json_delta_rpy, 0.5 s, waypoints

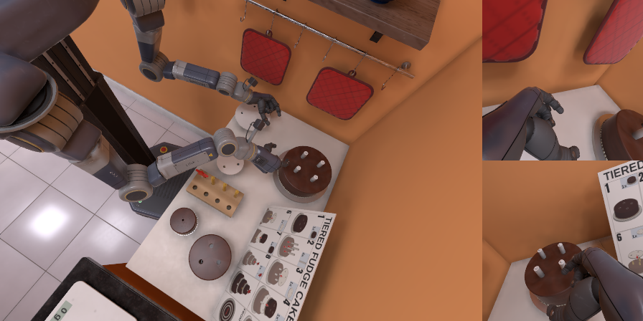R 583 28 153, 43 67 -61, 81 -59 -7, 36, tips 15 12 124, 15 81 126, 6 43 74, -10 40 66, -21 39 59. L 534 210 102, 69 -48 -54, -50 -86 13, 40, tips 15 -9 125, 15 -83 125, 6 -43 75, -10 -40 66, -21 -39 60. Base. Camera 461 -346 851, -1 40 -92, 96 25 10

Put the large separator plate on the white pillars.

{"right": {"position": {"x": -92.8, "y": 71.2, "z": -17.6}, "rotation": {"roll": 4.1, "pitch": 7.9, "yaw": 15.9}, "thumb": {"thumb_x": 0.1, "thumb_y": 0.6, "thumb_z": 0.0}, "index": {"index_x": 0.0, "index_y": -0.6, "index_z": 0.0}, "middle": {"middle_x": 0.0, "middle_y": 0.0, "middle_z": 0.1}, "ring": {"ring_x": -0.1, "ring_y": 0.2, "ring_z": -0.7}, "little": {"little_x": 0.2, "little_y": 0.0, "little_z": 0.0}}, "left": {"position": {"x": -81.7, "y": 56.2, "z": -10.0}, "rotation": {"roll": -5.9, "pitch": 5.6, "yaw": 19.9}, "grip": 0.31, "thumb": {"thumb_x": 0.0, "thumb_y": -5.0, "thumb_z": 0.0}, "index": {"index_x": 0.0, "index_y": 4.9, "index_z": 0.0}, "middle": {"middle_x": 0.0, "middle_y": 0.0, "middle_z": -0.1}, "ring": {"ring_x": 0.0, "ring_y": 0.0, "ring_z": -0.5}, "little": {"little_x": 0.3, "little_y": 0.0, "little_z": -0.2}}}
